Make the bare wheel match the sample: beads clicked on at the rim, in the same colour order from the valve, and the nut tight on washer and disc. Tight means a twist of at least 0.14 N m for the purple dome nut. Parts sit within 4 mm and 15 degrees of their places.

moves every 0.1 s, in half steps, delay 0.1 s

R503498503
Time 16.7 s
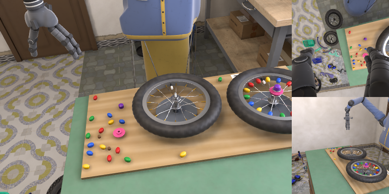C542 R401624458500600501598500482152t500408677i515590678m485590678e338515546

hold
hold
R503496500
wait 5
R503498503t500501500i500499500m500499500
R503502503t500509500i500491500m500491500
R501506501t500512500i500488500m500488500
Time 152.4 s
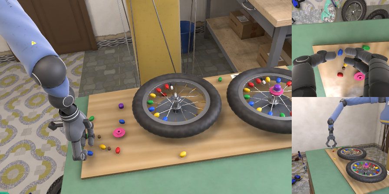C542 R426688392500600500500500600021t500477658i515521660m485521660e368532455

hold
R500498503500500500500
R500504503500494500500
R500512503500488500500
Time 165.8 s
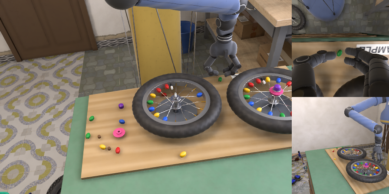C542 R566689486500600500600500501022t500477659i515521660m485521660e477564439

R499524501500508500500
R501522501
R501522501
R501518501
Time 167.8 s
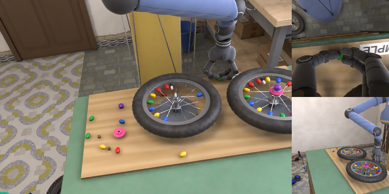C542 R565694486500600500600500495006t500483658i515510659m485514660e476567440

hold
Rm500493497
hold
hold
R500486500
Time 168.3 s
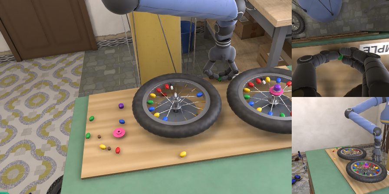C542 R565694486500600500600500495004t500484659i515507658m485515661e476567440

R496470496
R487456482500498500500
R477448469500496500500
R464440455500492500500
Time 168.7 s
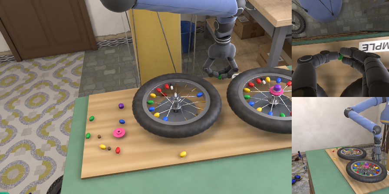C542 R564689484500600500600500495004t500484659i515507658m485515661e473564438

R456434443500492500500e440438474
R452430436500492500500
R448434431501490501500
R444446427501488501500
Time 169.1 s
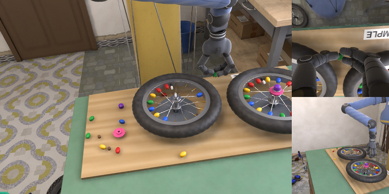C542 R555676473501600500600499501004t500484659i515507658m485515661e461552433

R439462423501488501500
R435478418501488501500e420466495
R434490414501488501500e422468498
R434496414500488500500e425472501
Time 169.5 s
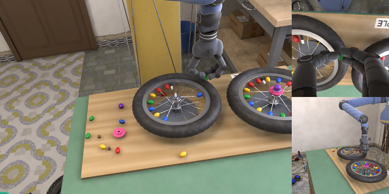C542 R542668456501600501600499510004t500484659i515507658m485515661e445543430

R436498415500488500500
R434498414500488500500
R434500414500490500500i500499499m500492496
R434506417500490500500
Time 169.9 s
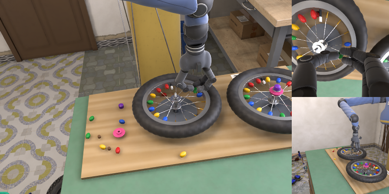C542 R528667437501600502598499518003t500485659i515507658m485514661e430537431

R435510418500488500500e453488508
R442510425500488500500e463490507
R450508434499490501500e474490505
R462506450499494501500
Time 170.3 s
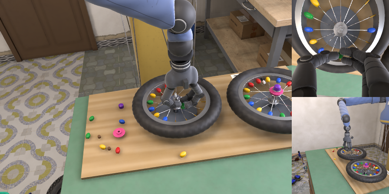C542 R515670419501600503596498526003t500485659i515507658m485514661e419535432

R473502465499496501500
R487498482t500504498i500501502m500494497
R496498496
hold
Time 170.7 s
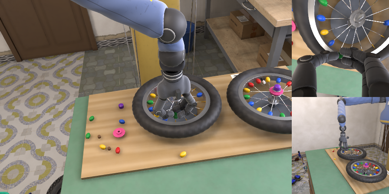C542 R509671411500600503595499530003t500485659i515507658m485514661e416534433

hold
hold
R501500507497510494500
R501504510495520488500
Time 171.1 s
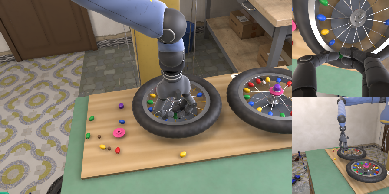C542 R509671411500600503595499530003t500485659i515507659m485514661e416534433

R498510510495520488500m500493496
R500512508498514491500
R501514504499508496500
R503514503
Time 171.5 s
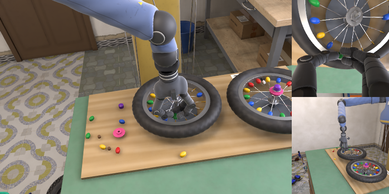C542 R509673412507600500598493518003t500485659i515507659m485514661e409537435

R504514502
R501512501
R500506503
hold
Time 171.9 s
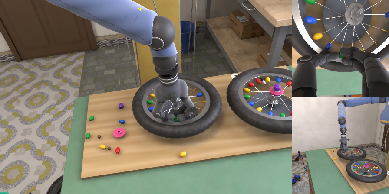C542 R509677412508600500598493517003t500485659i515507659m485514661e409540436

hold
hold
Rt500502499m500497498
Rt500501500m500499500
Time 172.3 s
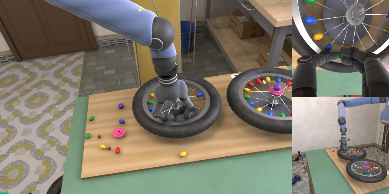C542 R509677412508600499598493517003t500485659i515507659m485514661e409540436

Rt500498500i500502500m500502500
Rt500497500i500503500m500503500
Rt500495500i500505500m500505500
Ri500509500m500505500
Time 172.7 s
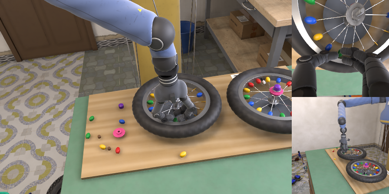C542 R509677412508600499598493517007t500483659i515509659m485516661e409540436

hold
Rt500500499m500501499
Ri500503501m500499499
hold
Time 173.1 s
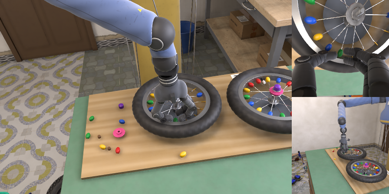C542 R509677412508600499598493517016t500480659i515517659m485519660e409540436

R501496504501500501500
R502494509505500506500
R502494511508500509500
R504494513509500510500
R502496511508500509500
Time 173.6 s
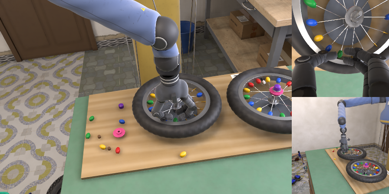C542 R509677414504600503598495517016t500480658i515518660m485519660e412540435

hold
hold
hold
Rt500505500i500495500m500495500
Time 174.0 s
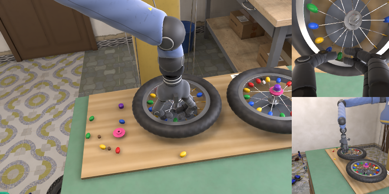C542 R509677415501600506599498516016t500480658i515518660m485519660e415540434

hold
Ri500495500m500495500
Rt500503500i500495500m500495500
Rt500503500i500495500m500495500
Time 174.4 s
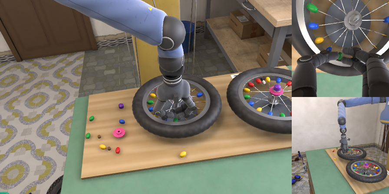C542 R509677415501600506599498517007t500485658i515514660m485514660e416540434

Rt500503500i500495500m500495500
Rt500504500i500496500m500495500
Rt500504500m500497500
R501500501t500499500i500499500m500499500
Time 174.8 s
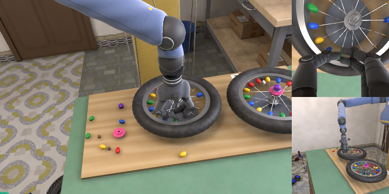C542 R509677415501600506599498517000t500488659i515509660m485509660e416540434

R501508501t500501499i500497499m500498499
R501516501t500503498i500496498m500496498
R500518503t500505498i500496498
R500516503e506508500
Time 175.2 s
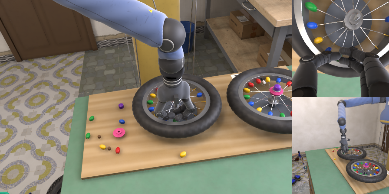C542 R509678415501600506599498517000t500490657i515505660m485505659e416541434

R498516504
R498516504
hold
hold
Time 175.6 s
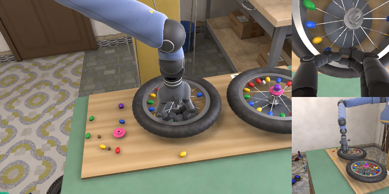C542 R509679415501600505599498517000t500492656i515505659m485505657e417540434

R497496503t500500501i500500499m500500501
R491478502501500501500t500494502i500507501m500507503
R470464495500496500500t500488502i500513501m500513502
R448456485497488500500t500487502i500515501m500515501
R423462478497482500500t500491501e443460512
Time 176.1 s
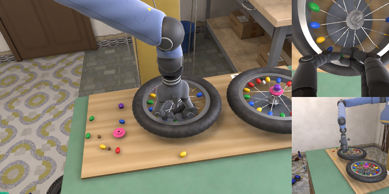C542 R507676414500600506598499518002t500486658i515511660m485511660e413538434

R408474474499480501500
R399486468497478500500
R398498466497476500500
R398506466496476501500e437486526
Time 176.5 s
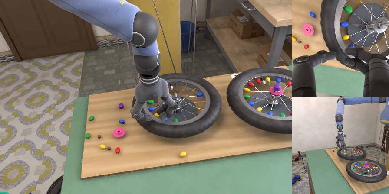C542 R488670408500600504595499532021t500478659i515521660m485521660e399531438

R402514468496478501500e448492523
R408532471497480500500e455506522
R416550474497482500500
R430558480497484500500
